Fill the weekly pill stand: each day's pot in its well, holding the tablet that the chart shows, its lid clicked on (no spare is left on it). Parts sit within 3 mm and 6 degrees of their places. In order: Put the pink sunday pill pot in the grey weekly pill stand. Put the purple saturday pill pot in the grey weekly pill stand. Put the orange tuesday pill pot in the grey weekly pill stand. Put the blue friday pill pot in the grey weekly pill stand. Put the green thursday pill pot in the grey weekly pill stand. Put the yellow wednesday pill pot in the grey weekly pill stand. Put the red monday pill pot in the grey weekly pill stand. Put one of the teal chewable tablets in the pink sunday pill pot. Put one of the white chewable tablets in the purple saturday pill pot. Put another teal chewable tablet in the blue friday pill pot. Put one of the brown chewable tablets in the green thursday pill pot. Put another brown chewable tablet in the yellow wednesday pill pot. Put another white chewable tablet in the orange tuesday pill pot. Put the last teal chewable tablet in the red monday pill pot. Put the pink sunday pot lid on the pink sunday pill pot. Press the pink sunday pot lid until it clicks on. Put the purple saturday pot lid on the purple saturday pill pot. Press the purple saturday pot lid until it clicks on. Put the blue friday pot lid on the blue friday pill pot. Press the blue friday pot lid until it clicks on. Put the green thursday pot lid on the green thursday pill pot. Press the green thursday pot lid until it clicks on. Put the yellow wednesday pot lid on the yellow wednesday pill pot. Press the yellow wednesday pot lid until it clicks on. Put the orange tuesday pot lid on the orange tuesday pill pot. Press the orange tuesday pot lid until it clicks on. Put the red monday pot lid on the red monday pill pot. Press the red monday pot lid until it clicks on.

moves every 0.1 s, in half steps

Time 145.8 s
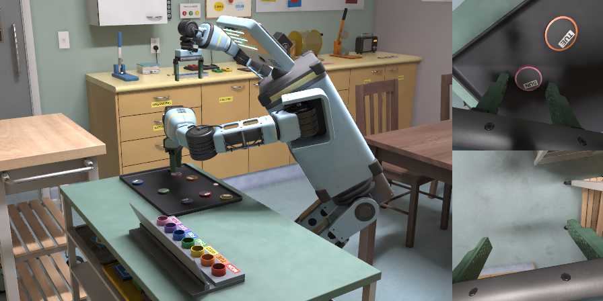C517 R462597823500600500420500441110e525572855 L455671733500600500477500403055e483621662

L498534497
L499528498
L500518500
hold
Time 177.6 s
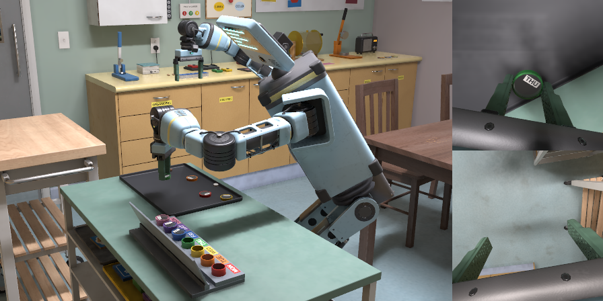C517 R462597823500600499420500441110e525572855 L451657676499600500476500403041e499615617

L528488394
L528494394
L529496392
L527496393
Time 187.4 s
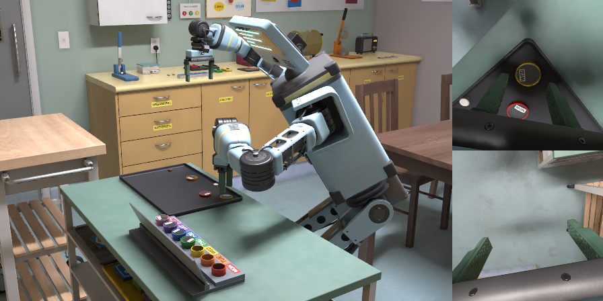C517 R473597819500600500420500441110e537572851 L503668674500600500464500407055e525624601

hold
hold
L501500502
L501502502
L500514500
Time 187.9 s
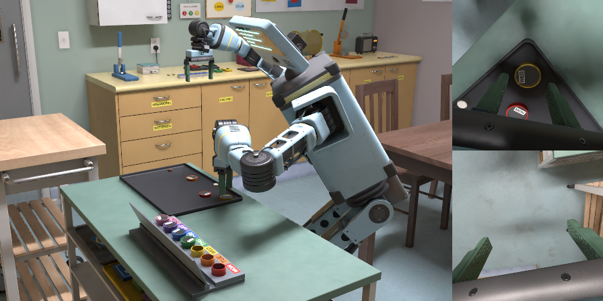C517 R473597819500600500420500441110e537572851 L503669674500600500464500407055e525625601

L500528500
L500534500
L500528500
L500516500
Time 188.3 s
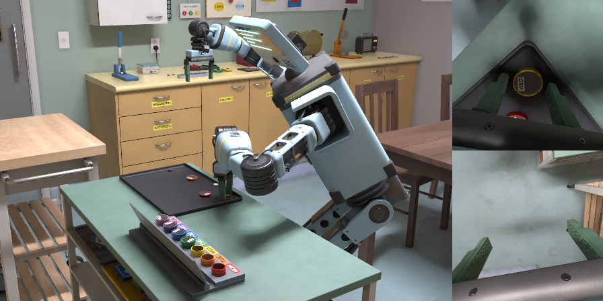C517 R473597819500600500420500441110e537572851 L503675674500600500464500407055e527627601

hold
hold
L500500500500500500482
hold
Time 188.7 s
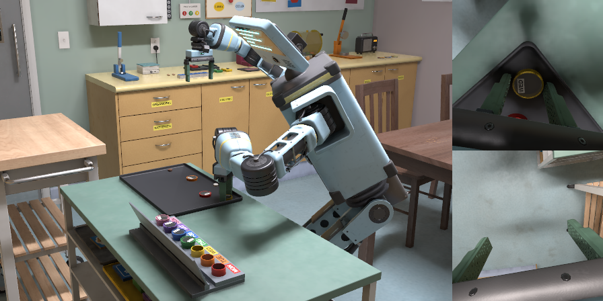C517 R473597819500600500420500441110e537572851 L503676674500600500464500407041e527628601

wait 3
L500500500500500500495
hold
hold
L500482500
L499460498
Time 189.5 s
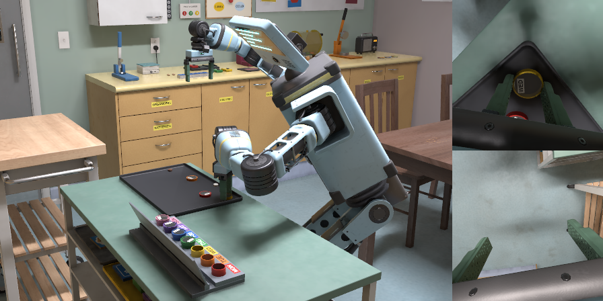C517 R473597819500600500420500441110e537572851 L503673674500600500464500407040e526627601

L497434485500498500500
L494420467
L490430441500498500500
L486452417500496500500
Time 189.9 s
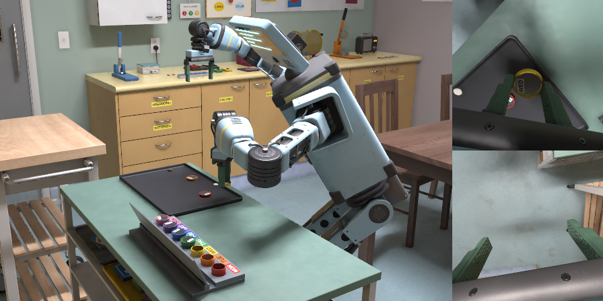C517 R473597819500600499420500441110e537572851 L501658665500600500465500406040e530620596

L482474402
L481488396499496498500
L479494395
L479496395498496501500
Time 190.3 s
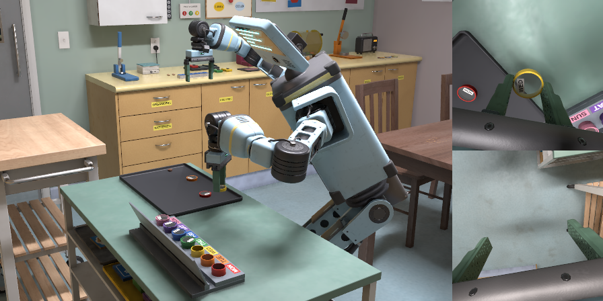C517 R473597819500600499420499441110e537572851 L497656643501600500467500405040e546613587

L481496393498496501500
L481496393498496501500
L481498396500496500500
L481498393500496500500
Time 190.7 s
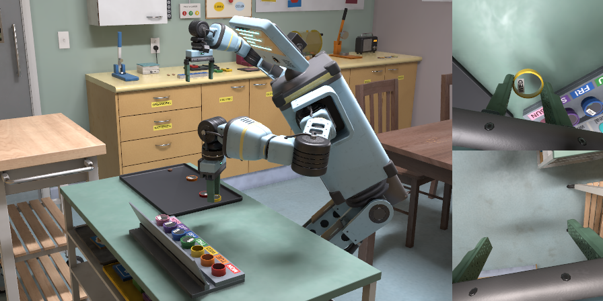C517 R473597819500600499420499441110e537572851 L493655620500600501470501404040e559607582

L482500395498496501500
L481500393498496501500
L479502395498496501500
L481504396498496501500
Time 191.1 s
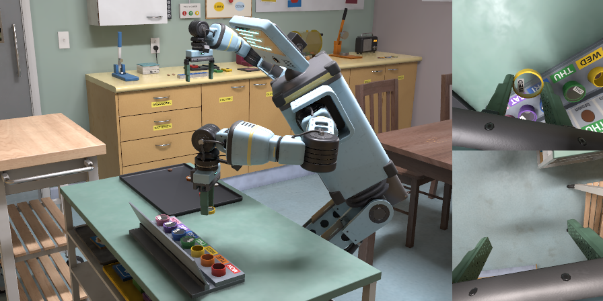C517 R473597819500600499420499441110e537572851 L489655597500600500473500404040e564604581

L481504396499496498500
L482504398499496498500
L483506399
L484506404498496501500
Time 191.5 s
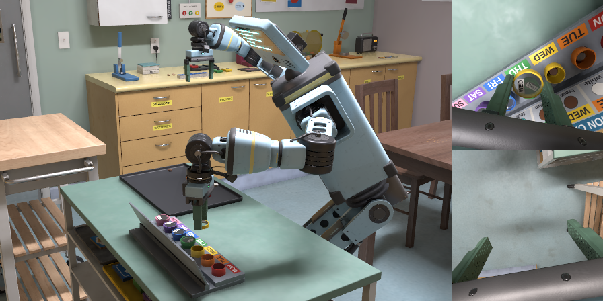C517 R473597819500600499420499441110e537572851 L485656575500600501476501403040e562606582

L486506424
L490504451
L494502475
L497500492
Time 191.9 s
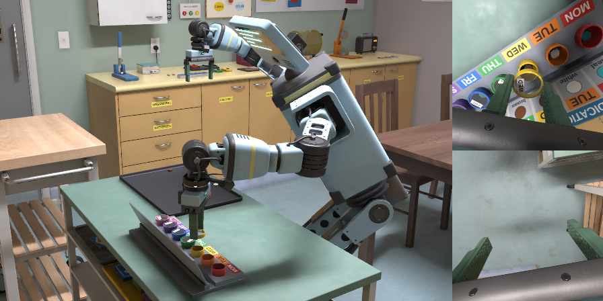C517 R473597819500600500420500441110e537572851 L483657566500600500477500403040e559608582

hold
hold
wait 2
L500524500
L502544499
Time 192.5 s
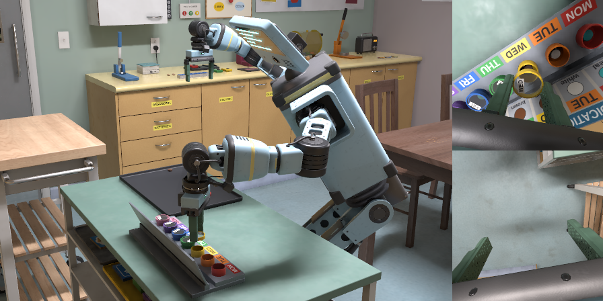C517 R473597819500600500420500441110e537572851 L483660566500600500477500403040e558608582

L502546499
L500532500
L500520500
L500512500
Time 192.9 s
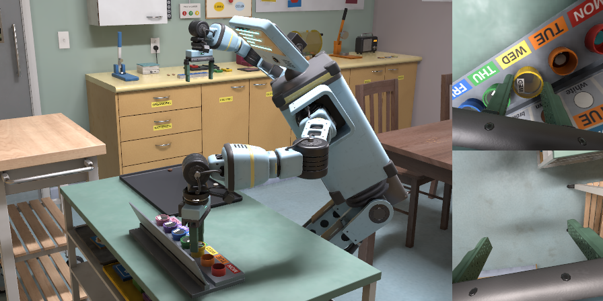C517 R473597819500600500420500441110e537572851 L483666566500600500477500403040e559609582

L500510500
L500508500500500500510
L500504500500500500508
hold
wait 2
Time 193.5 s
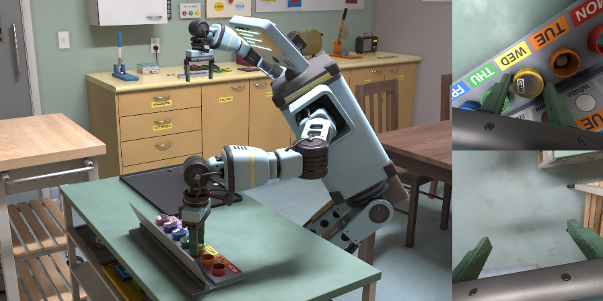C517 R473597819500600500420500441110e537572851 L483668565500600500477500403048e559609582

L500490500
L500480500
L500484500
hold
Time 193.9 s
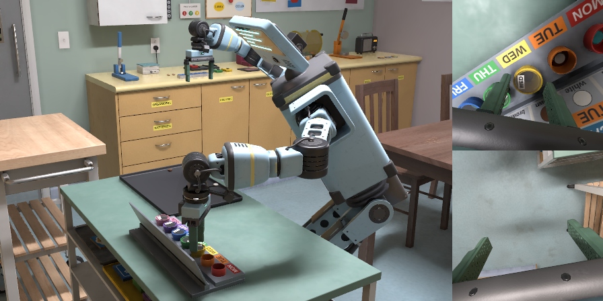C517 R473597819500600500420500441110e537572851 L483665566500600500477500403048e559609582

hold
L500500500500500500476
hold
hold
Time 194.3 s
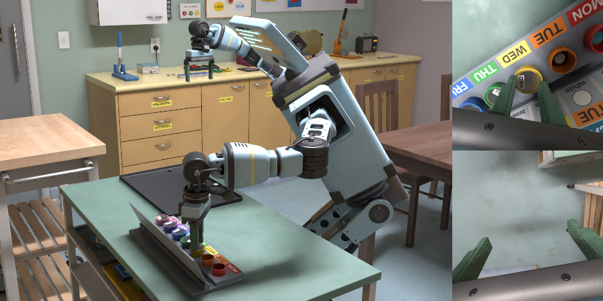C517 R473597819500600500420500441110e537572851 L483665566500600500477500403025e559609582

hold
L500502500
L502508499
L503514500
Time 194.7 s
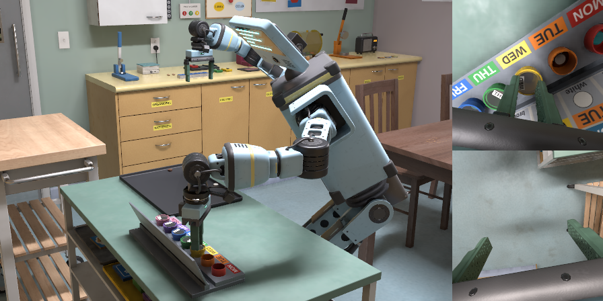C517 R473597819500600500420500441110e537572851 L484666566500600500477500403024e559609582

L503516500
L502522499
L502526499
L502530499
